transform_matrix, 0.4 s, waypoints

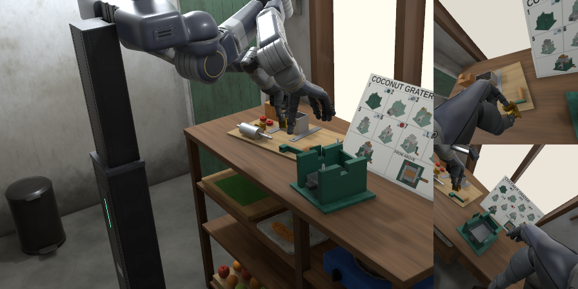R 304 -332 308, 0 0 -100, 98 21 0, 96, tips 15 -12 123, 21 106 124, 4 106 125, -13 107 122, -28 104 102. L 470 16 170, -4 -20 -98, -89 -44 13, 10, tips 15 -29 124, 15 -63 125, 7 -45 63, -10 -42 56, -22 -41 51. Base. Camera -471 -1397 870, 40 82 -42, 87 -47 -10
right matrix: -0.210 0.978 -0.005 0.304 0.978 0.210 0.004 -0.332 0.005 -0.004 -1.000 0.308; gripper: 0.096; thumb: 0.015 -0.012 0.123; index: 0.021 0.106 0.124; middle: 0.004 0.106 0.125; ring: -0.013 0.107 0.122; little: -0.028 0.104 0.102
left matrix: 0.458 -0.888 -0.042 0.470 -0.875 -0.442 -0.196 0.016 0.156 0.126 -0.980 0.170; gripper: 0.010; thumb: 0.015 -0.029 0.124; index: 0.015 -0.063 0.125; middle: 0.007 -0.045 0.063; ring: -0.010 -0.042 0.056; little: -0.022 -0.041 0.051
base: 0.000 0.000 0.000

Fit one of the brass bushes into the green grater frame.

right matrix: -0.210 0.978 -0.005 0.304 0.978 0.210 0.005 -0.333 0.006 -0.004 -1.000 0.308
left matrix: 0.039 -0.985 -0.166 0.472 -0.973 0.000 -0.229 -0.129 0.226 0.170 -0.959 0.198; gripper: 0.000; thumb: 0.017 -0.045 0.119; index: 0.018 -0.047 0.119; middle: 0.006 -0.044 0.063; little: -0.021 -0.041 0.051
